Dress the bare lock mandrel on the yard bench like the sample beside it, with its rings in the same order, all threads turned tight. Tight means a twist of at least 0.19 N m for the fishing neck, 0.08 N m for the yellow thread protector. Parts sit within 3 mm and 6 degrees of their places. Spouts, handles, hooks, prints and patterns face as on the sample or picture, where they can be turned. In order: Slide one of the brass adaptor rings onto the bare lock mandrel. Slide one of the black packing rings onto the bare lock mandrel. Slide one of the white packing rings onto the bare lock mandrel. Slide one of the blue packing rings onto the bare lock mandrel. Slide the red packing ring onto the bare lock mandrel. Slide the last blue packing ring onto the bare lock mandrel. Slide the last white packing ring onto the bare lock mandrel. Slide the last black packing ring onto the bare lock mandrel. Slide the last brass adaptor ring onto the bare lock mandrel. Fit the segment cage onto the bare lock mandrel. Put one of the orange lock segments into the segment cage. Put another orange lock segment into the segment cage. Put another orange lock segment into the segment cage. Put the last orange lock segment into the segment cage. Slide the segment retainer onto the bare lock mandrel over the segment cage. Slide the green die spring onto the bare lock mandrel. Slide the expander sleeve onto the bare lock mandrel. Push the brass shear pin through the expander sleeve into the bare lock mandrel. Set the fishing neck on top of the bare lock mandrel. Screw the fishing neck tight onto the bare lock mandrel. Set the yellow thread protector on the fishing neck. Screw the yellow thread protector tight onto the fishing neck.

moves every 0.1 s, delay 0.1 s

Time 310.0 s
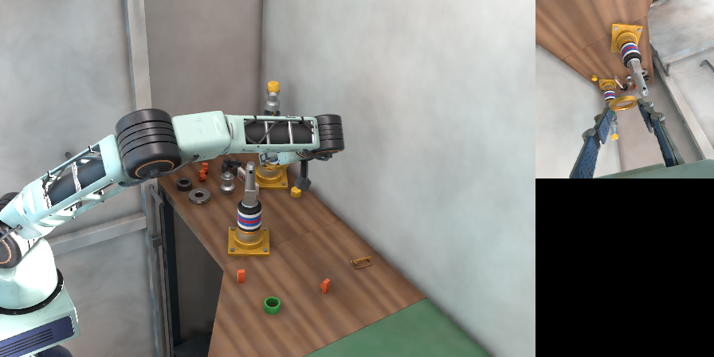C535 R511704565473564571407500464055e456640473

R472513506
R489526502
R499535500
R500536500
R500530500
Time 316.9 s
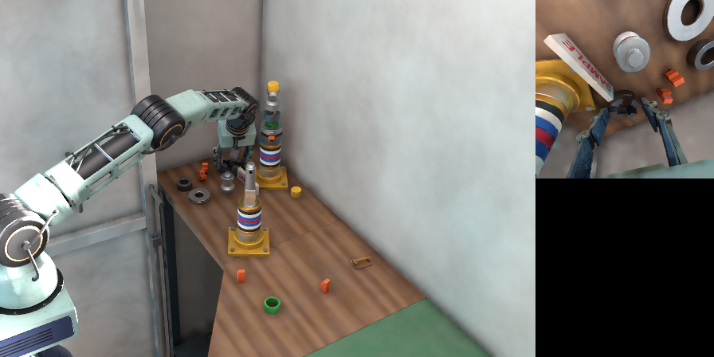C535 R483767652490591541403500477068e448677550

hold
R500499500500500500476
hold
hold
hold
hold
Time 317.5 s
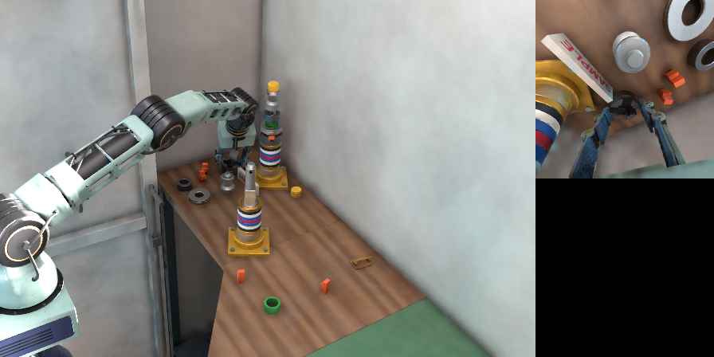C535 R483767652490591541403500477057e448677550

hold
hold
hold
R500491500
R500479500501499499500
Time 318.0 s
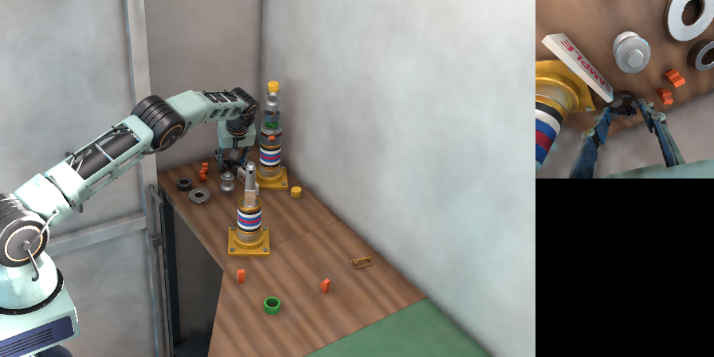C535 R483767652490591541403500477057e448677550

R501463500502498499500
R501453499501498499500
R501447499501498499500
R500447497502497499500
R501448491502497499500
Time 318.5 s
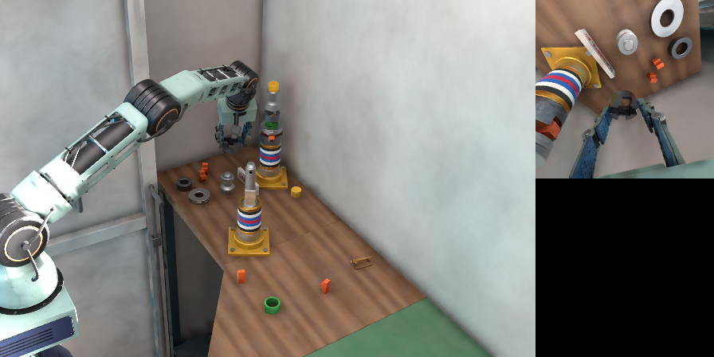C535 R483744651491590543403503474057e446667547

R503450484501497499500
R506454475501497499500
R507460467501496500500
R509467460500496501500
R510474455499497501500
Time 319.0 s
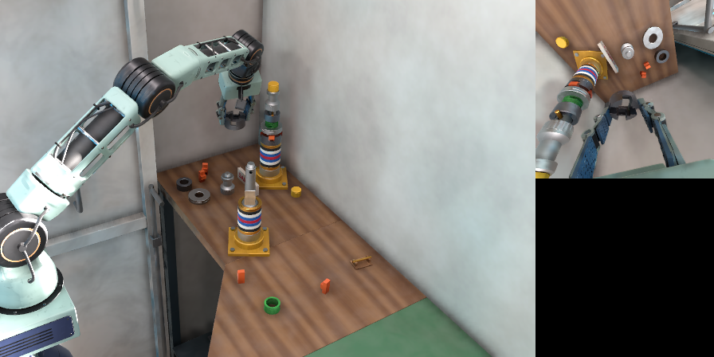C535 R485722641490589545405505469057e445649535

R510480452499497501500
R511484450498497501500
R511486450498497501500
R511487450498497501500
R511486449499497501500
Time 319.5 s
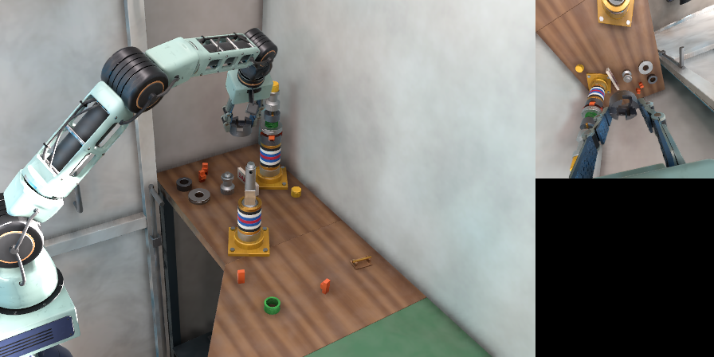C535 R491710611487590542407503463057e445636516

R511485449499496501500
R511486449498496501500
R511486450498497501500
R511487453498497501500
R510488457
